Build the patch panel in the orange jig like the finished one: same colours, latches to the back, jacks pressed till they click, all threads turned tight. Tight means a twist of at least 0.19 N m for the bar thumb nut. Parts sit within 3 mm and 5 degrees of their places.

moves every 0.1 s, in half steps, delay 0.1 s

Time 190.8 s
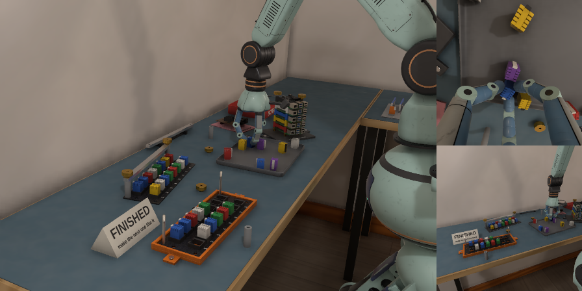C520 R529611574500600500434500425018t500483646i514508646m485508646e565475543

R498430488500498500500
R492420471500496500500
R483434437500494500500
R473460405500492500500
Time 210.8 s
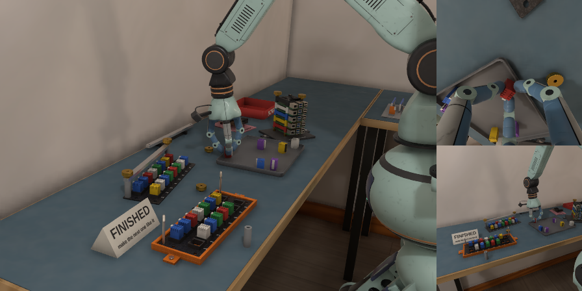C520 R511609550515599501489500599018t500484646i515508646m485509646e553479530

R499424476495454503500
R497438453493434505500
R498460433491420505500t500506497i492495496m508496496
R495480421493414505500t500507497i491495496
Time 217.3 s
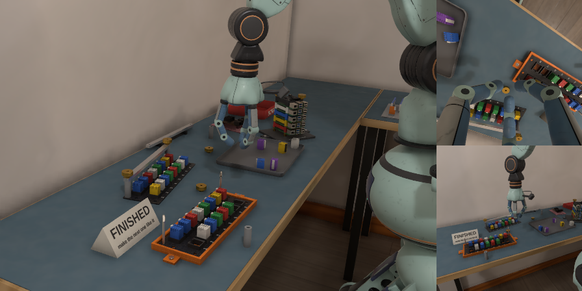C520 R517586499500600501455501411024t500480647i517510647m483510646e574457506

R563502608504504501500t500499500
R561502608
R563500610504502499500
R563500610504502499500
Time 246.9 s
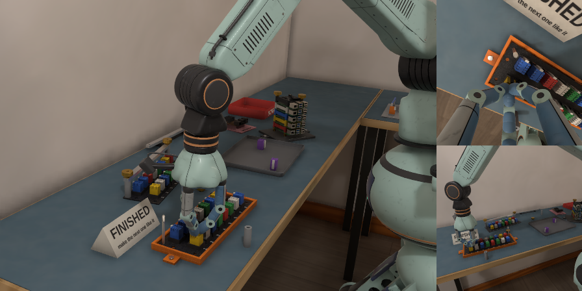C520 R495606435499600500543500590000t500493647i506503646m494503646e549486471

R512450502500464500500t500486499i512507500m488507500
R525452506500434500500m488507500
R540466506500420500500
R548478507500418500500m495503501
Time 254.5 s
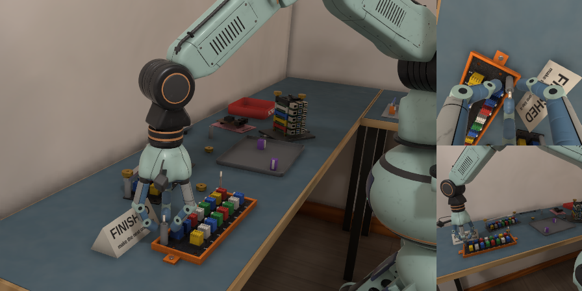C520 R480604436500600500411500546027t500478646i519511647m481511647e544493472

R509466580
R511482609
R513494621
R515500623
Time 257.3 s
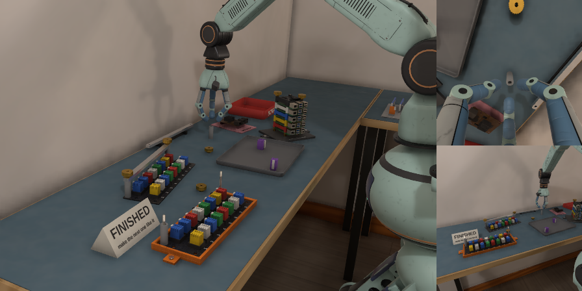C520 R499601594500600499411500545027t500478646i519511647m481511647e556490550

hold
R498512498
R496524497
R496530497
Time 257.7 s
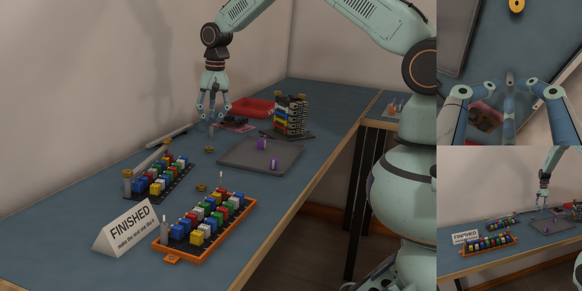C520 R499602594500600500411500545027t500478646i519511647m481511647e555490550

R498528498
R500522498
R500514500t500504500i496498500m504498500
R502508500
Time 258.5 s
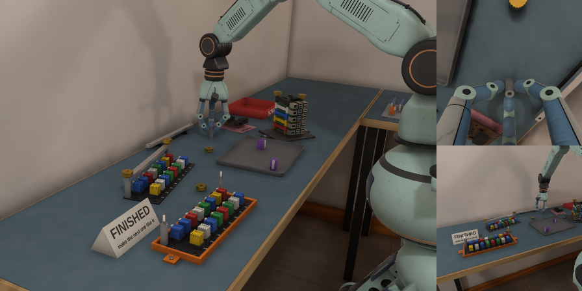C520 R499609594500600500411500545018t500483646i514508647m485508647e553494551

Rt500504500i495497500m505497500
Rt500504501i497498500m502499500
Rt500502499i496498498m504498498
R500502500t500504497i493496495m507496495
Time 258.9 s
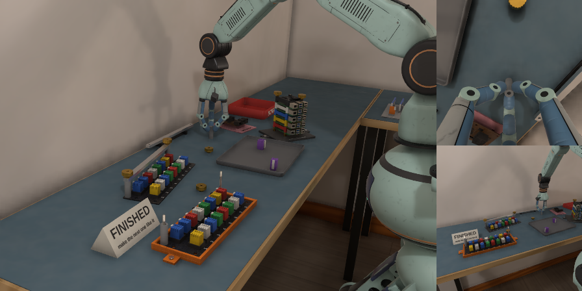C520 R499609594500600500411500545011t500487647i511507648m488507648e553494551

R500498500
R500478500
R500452498i494497497m506497497
R502428486
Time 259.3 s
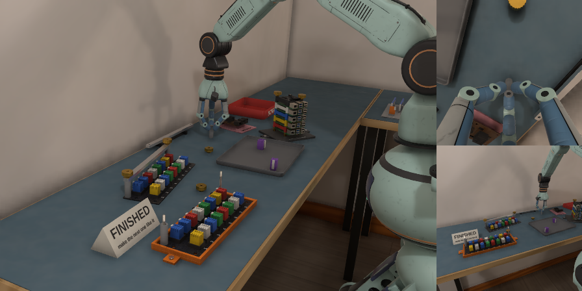C520 R499607594500600500411500545009t500487646i510506646m489506646e554493551

R503420468
R503428436500498500500
R506448404
R508474386
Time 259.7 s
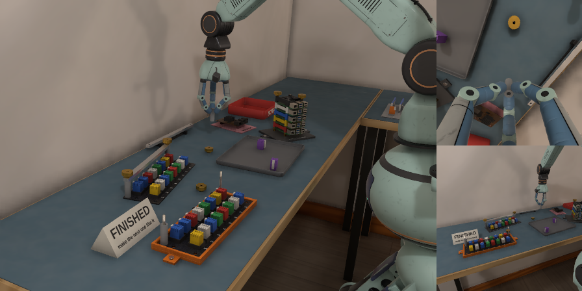C520 R499592586499600500410499544009t500487646i510506646m489506646e559481544

R509490382
R507498380498498498500
R507500380
R507502380498498500500
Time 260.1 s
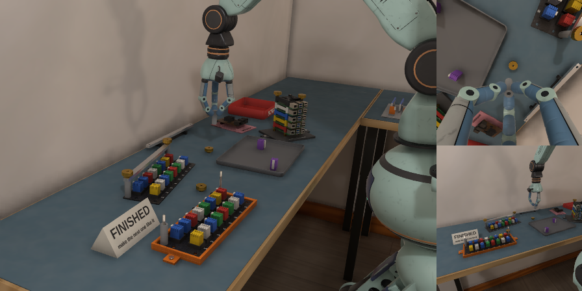C520 R501588561500600501410500543009t500487646i510506646m489506646e562471531

R509500380
R509500382
R509500380498498500500
R507500380
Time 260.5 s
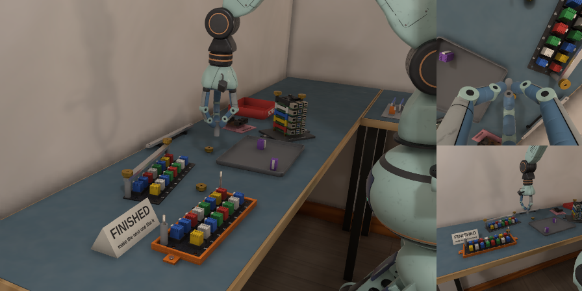C520 R503588535500600501410500543009t500487646i510506646m489506646e564465520

R507500382
R509500384
R508500388498498500500
R509500396
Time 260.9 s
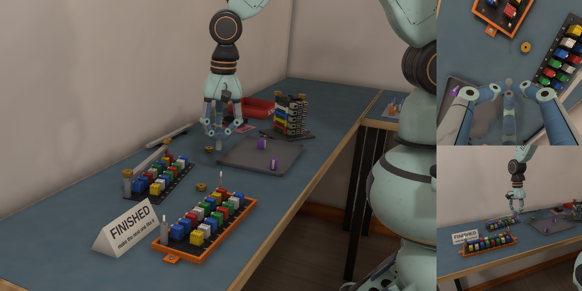C520 R505588510500600501409499542009t500487646i510506646m489506646e565463509

R506502414
R503510440
R501518464
R500514484
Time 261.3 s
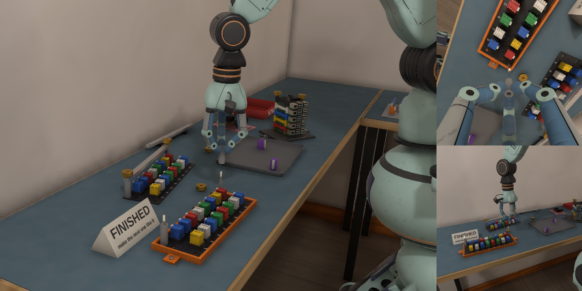C520 R506589491500600501409500541009t500487646i510506646m489506646e565463502

R501504496
hold
hold
R500502500i494498497
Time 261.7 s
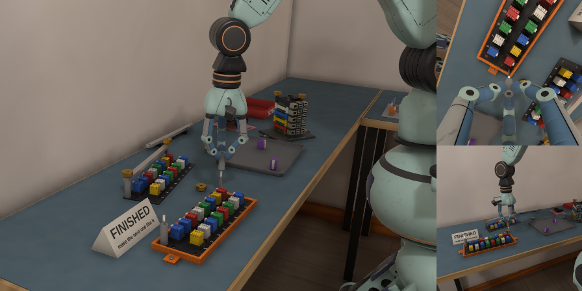C520 R506591489500600500409500541009t500487646i510506646m489506646e564464501

R500506498
R500514498
R500522500500498500500
R500532500
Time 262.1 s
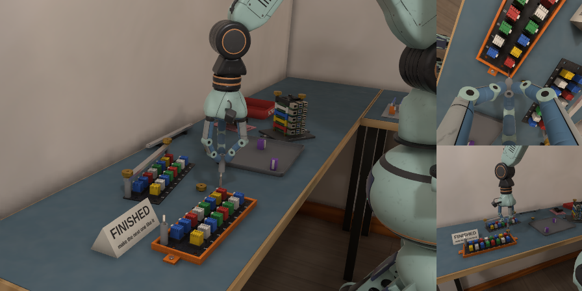C520 R506593488500600500409500541009t500487646i510506646m489506646e563464501

R500540500500500500500
R500546500
R500548500
R500542500
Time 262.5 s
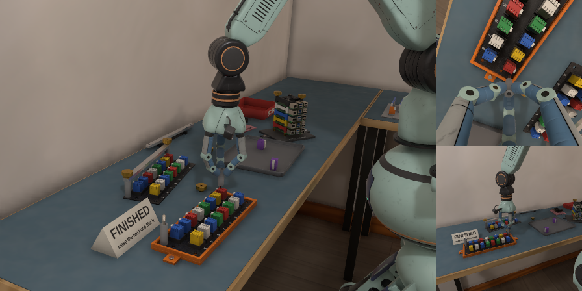C520 R506602488500600500409500541010t500487646i510506646m489506646e558469500

R500532500
R500516500
hold
hold
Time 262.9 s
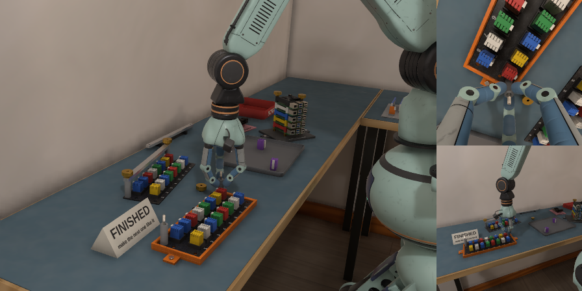C520 R506607488500600500409500540009t500487646i510506646m489506646e554472500

Rt500503499i495498498m504497498
Rt500501499i498499499m501499499
R500500502t500499500i501501500m499501500
Rt500497500i503502500m497502500
Rt500495500i504503500m496503500
Rt500488500i511506500m491506500
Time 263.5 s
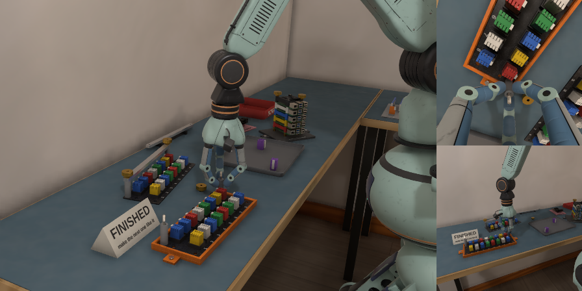C520 R506607488500600500409500540014t500485646i512507646m487507646e554472500

Rt500491500i509505500m492505500
hold
Rt500499501
hold
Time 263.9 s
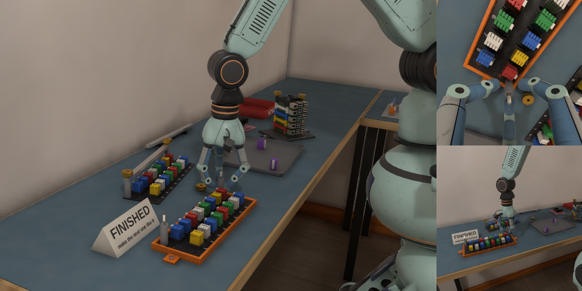C520 R506607489500600500409500540034t500475646i521513646m479513646e554472500

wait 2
R500498500
R500494500
R500486498
R500462498
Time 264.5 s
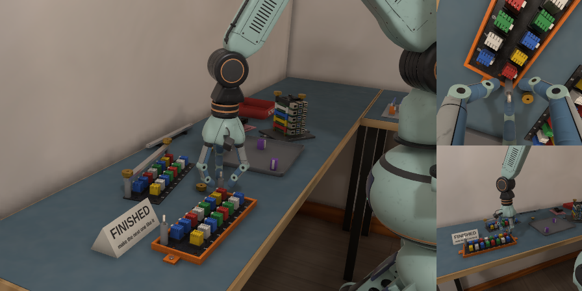C520 R506606489500600500409500540034t500475647i522513646m478513646e554472500

R499442506
R482448540503500505500
R465468578505502509500
R451486602505504511500
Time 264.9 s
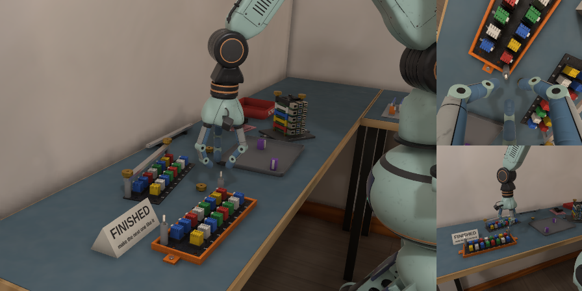C520 R504596494497600501409497541034t500475647i522513646m478513646e560467502

R445494613506504513500
R447500614508502513500
R447500616508502513500
R445500615508502513500
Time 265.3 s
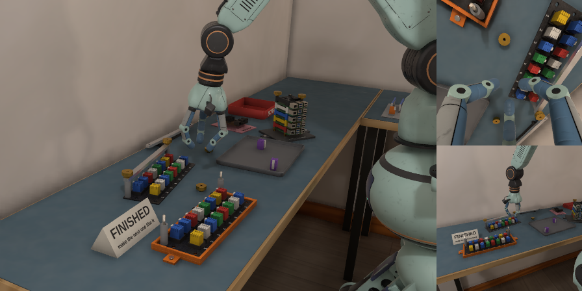C520 R492595518489599505410487542034t500475647i522513646m478513646e558468511

R443500617508504515500
R445502617508504515500
R447500616508502513500
R445500617507502509500
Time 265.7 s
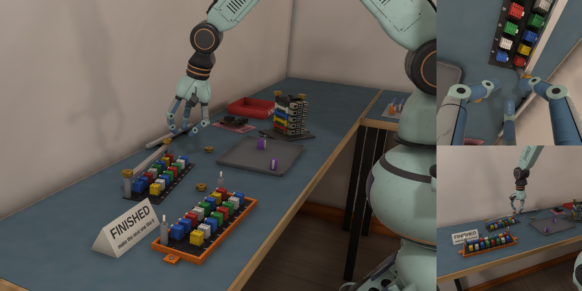C520 R480595544479597510413477544034t500475647i522513646m478513646e555473521

R445502615503502507500
R448504606501500504500
R454510592
R468524566
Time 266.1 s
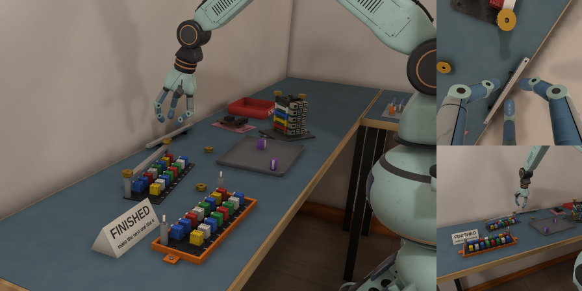C520 R468595567476596512414473544034t500475647i522513646m478513646e550483532

R480534540
R491524519
hold
R500500500
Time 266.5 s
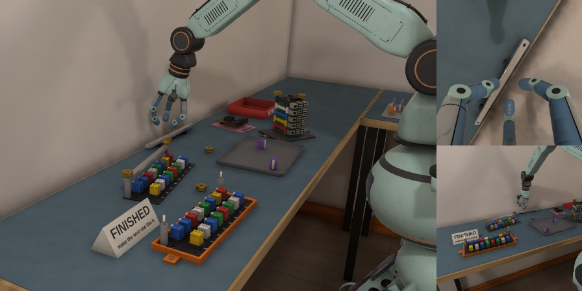C520 R465601575476596512414473544034t500475647i522513646m478513646e546492537

hold
R500502502
R502510514
R506520527
R509524534500498500500
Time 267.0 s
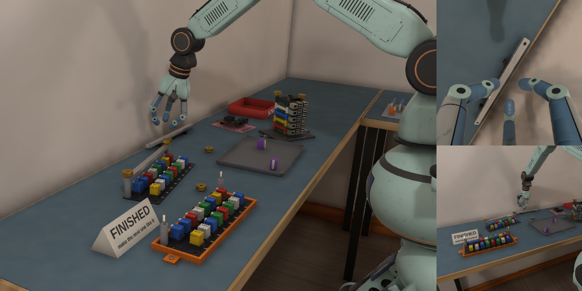C520 R465602576475596512414472544034t500475647i522513646m478513646e546493538

R511526536
R511534536
R509542536502500500500
R505538523
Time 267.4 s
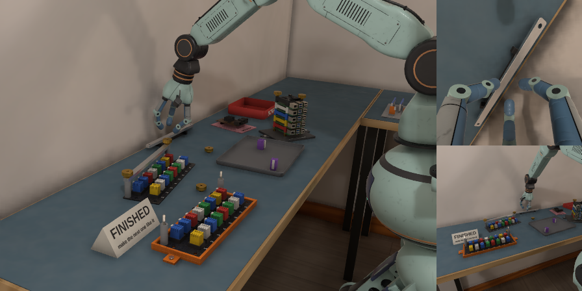C520 R467608584475596512414473543034t500475647i522513646m478513646e545498542

R501524508
R500510500
hold
hold
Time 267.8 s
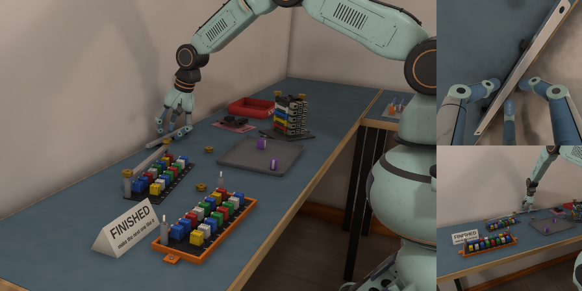C520 R468613587475596513414472542034t500475647i522513646m478513646e544502544

Rt500505500i496498501m503498501
hold
Rt500506500i496497500m504498500
Rt500506500i495497500m505497500
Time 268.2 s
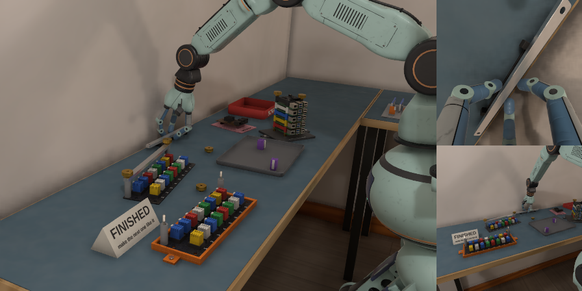C520 R468613587475596513414472542028t500479647i519511647m480512647e544502544

Rt500505500i495497500m505497500
Rt500500499i495497500m505497500
Ri494496499m506496499
Ri494495499m506496499
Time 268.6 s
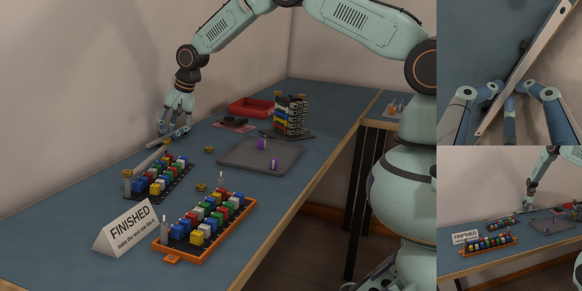C520 R468613587475596513414472542020t500481647i515510648m485510648e544502544

Rt500501500i494496499m506496499
Rt500501500i495496499m505496499
Rt500501500i494496499m505496499
Ri494496499m505496499
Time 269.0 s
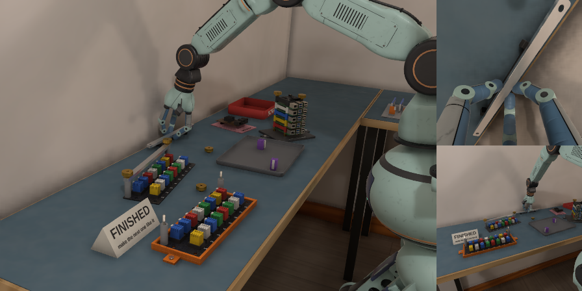C520 R468613587475596513414472542014t500479647i510507648m490507647e544502544

Ri494495499m505496499
Rm505496499
Rt500507497i494494495m506495496
Rt500512495i488491491m511492492
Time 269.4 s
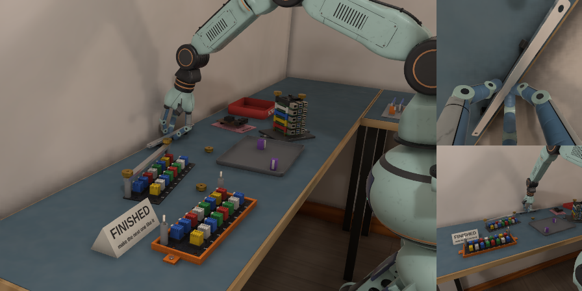C520 R468613587475596513414472542010t500479648i506505648m492506648e544502544

R500500500t500515494i484489488m515490489
R500492500i485490489m514491490
R502480498t500514494i486490490
R507462497
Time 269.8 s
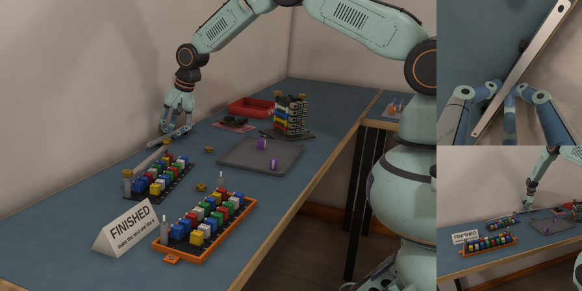C520 R468612587475596513414472542007t500480647i505505647m494505646e544501544

R509452495
R508468497
hold
R500500500
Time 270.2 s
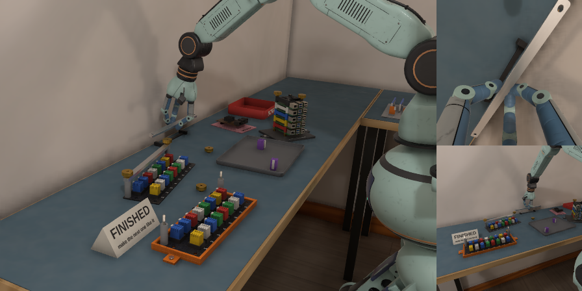C520 R469605586475596513414472542007t500480647i505505647m494505646e547495543

hold
R500494500
R500472500
R501450494
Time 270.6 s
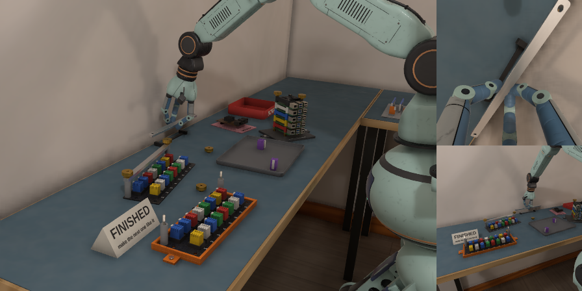C520 R469604586475596513414472542007t500480647i505505647m494504646e547495543

R507442469
R511446441t500515493i487491491
R514466415
R519488400
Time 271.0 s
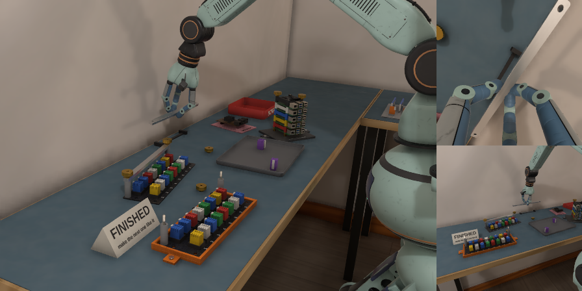C520 R471593578475596513414472542007t500480647i505505647m494505646e551486538

R520498392
R519500394
R519500394498500498500
R520500392
